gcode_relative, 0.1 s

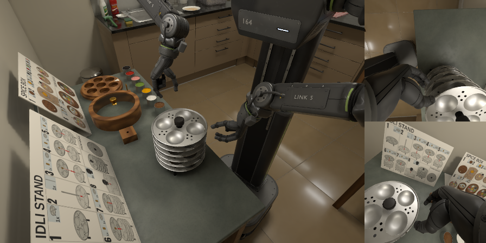R 386 -167 245, -12 34 -93, 85 -46 -27, 27, tips 12 12 104, 13 67 106, 5 36 62, -9 34 56, -18 33 51. L 348 23 164, 43 -82 -37, 23 -30 93, 28, tips 13 -19 105, 21 -60 105, 5 -60 105, -8 -33 54, -18 -33 48. Base. Camera 746 297 632, -50 -55 -67, -72 69 -2

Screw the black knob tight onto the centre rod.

T1 G91 G1 X-6.5 Y-17.1 Z0.0 A1.2 B-2.7 C5.4 S27.4
T2 G91 G1 X-6.2 Y18.2 Z4.9 A0.0 B0.0 C0.0 S29.1
T2 M100 (index) -0.9 -0.7 0.0
T2 M100 (little) -0.1 -0.2 1.0
